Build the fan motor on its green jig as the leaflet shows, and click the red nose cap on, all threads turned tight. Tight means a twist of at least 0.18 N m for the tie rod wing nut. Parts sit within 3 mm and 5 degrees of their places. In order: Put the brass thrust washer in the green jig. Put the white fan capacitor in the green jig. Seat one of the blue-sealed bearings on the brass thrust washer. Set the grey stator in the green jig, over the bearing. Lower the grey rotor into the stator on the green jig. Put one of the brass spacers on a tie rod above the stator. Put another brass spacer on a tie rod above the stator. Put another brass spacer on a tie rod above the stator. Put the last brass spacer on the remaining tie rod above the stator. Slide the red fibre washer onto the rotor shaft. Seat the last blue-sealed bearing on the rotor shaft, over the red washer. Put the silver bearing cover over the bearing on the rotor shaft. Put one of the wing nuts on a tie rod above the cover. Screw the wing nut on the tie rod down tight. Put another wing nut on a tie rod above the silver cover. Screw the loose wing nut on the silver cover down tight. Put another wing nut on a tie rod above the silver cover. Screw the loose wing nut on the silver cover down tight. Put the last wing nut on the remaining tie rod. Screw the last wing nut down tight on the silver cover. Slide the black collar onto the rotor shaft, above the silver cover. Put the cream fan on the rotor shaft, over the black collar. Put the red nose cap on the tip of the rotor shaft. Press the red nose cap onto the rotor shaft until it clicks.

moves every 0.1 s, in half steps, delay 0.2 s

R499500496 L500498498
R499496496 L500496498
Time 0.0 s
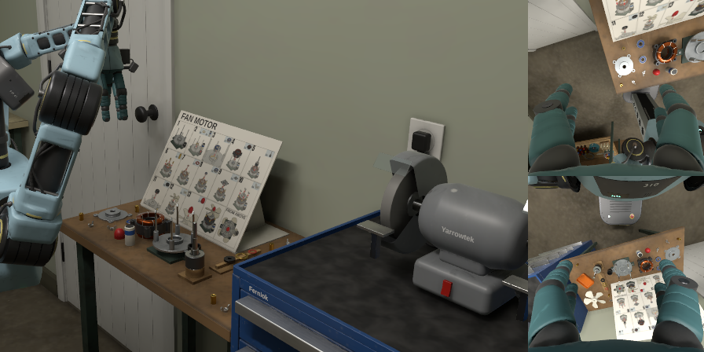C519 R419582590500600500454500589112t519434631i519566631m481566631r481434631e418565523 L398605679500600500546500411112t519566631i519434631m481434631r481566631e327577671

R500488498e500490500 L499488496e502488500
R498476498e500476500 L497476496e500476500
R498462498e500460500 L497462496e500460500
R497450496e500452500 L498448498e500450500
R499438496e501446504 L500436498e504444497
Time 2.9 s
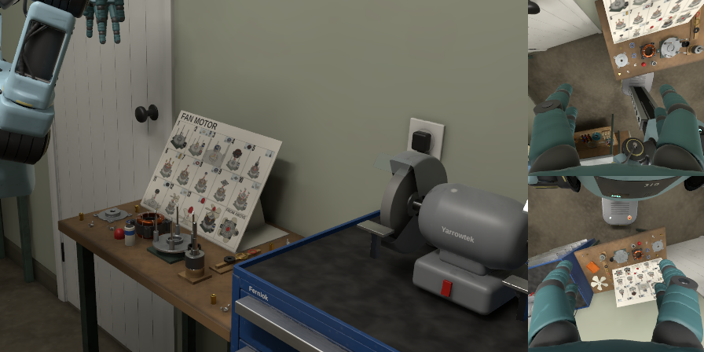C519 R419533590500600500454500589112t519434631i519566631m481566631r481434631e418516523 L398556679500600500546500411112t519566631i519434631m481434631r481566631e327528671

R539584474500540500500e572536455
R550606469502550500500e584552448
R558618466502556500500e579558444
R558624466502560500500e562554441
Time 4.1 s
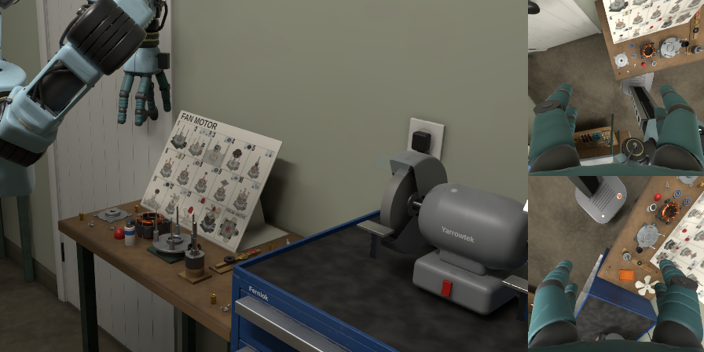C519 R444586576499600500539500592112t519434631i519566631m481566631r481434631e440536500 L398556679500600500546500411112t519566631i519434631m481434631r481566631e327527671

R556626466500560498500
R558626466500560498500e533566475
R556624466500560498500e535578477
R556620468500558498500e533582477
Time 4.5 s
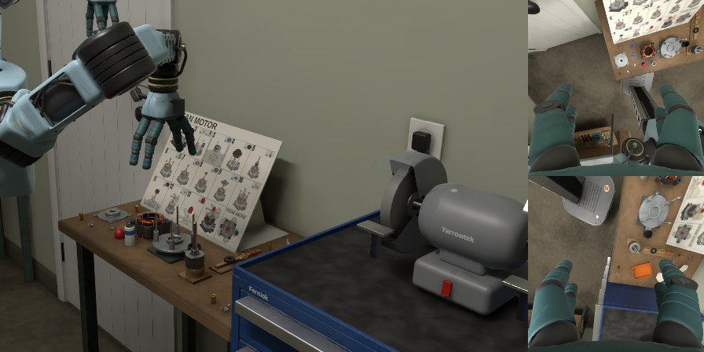C519 R452605572499600500564500577112t519434631i519566631m481566631r481434631e444542496 L398555679500600500546500411112t519566631i519434631m481434631r481566631e327527671

R546604471500550498500e525572480
R537582477500540498500e518560485
R522550485
R511524492500512498500
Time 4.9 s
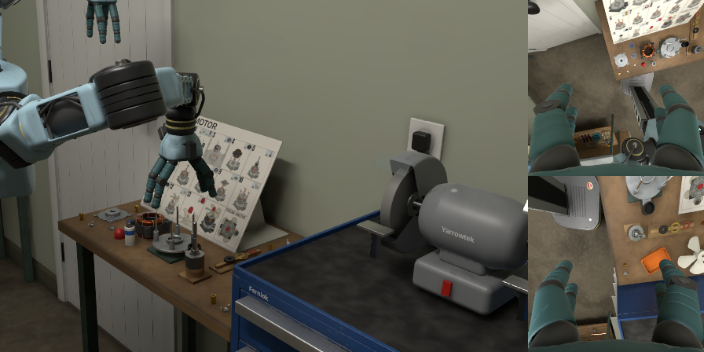C519 R461624567499600500585501553112t519434631i519566631m481566631r481434631e449554493 L399555679500600500546500411112t519566631i519434631m481434631r481566631e327527671

hold
hold
hold
hold
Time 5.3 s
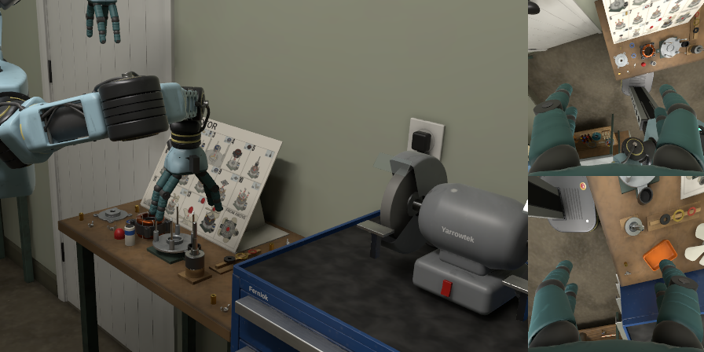C519 R463628566500600500589500546112t519434631i519566631m481566631r481434631e451559491 L398555679500600500546500411112t519566631i519434631m481434631r481566631e327528671

hold
hold
R498496498
hold
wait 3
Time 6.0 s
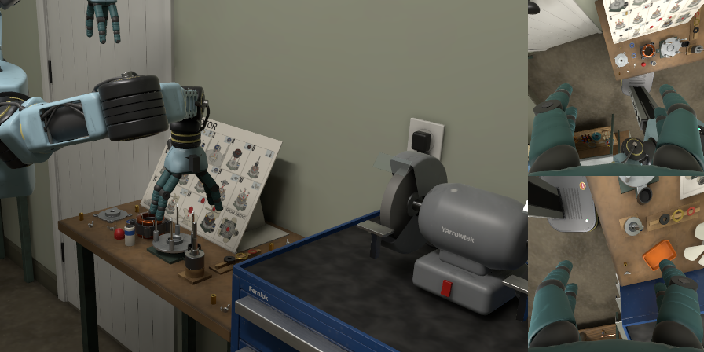C519 R463628566500600500589500547112t519434631i519566631m481566631r481434631e451559491 L398555679500600500546500411112t519566631i519434631m481434631r481566631e327528671

hold
L490502503498504500500
L477510507496512501500e482508505
L460522516490522499500e467516509
L444534518486534498500e451526513
L430550520477546497500e440540521
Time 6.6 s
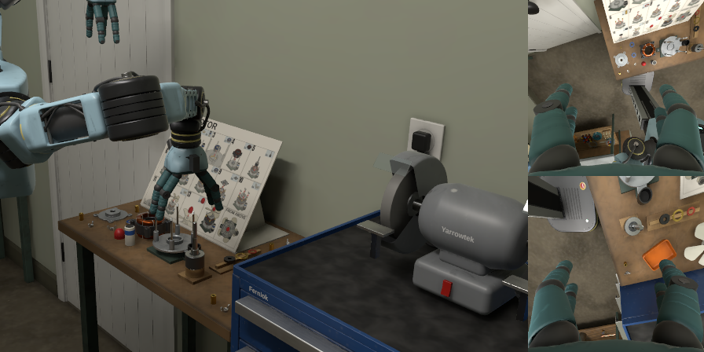C519 R463628566500600500588500547112t519434631i519566631m481566631r481434631e451559491 L397556680500600499543499410112t519566631i519434631m481434631r481566631e325529672

L421568515473560494500e431554526
L420586507466572491500e427570528
L427602498464582485500e430584532
L439616486463588479500e440594533
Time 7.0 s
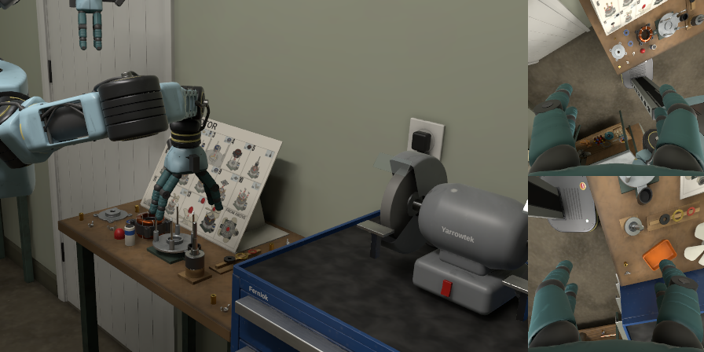C519 R463628566500600500588500547112t519434631i519566631m481566631r481434631e451559491 L387563682500599488522489403112t519566631i519434631m481434631r481566631e316534675

L456626478464590475500e450602535
L474634471470588472500
L493638467475584469500e483606537
L514638456483580466500e503606538
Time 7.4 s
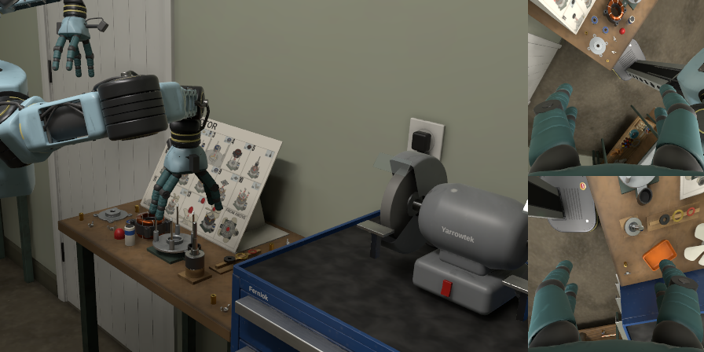C519 R463628566500600500588500547112t519434631i519566631m481566631r481434631e451559491 L377581681500595468474469408112t519566631i519434631m481434631r481566631e305549680

L538632440487578465500e522608543
L565616418489576463500e550606552
L591594398493574463500
Re500500500 L607570382497570464500e613578553
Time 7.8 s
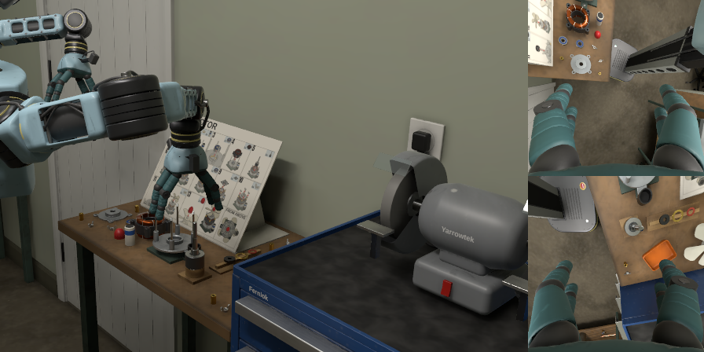C519 R463628566500600500588500547112t519434631i519566631m481566631r481434631e451559491 L378604675500590456431468435112t519566631i519434631m481434631r481566631e304566686

Re500498500 L611550371505566467500e634550546
L603534368514564470500e648516536
Re500498502 L585526373523562475500e648484521
L565524388529558478500e640456506
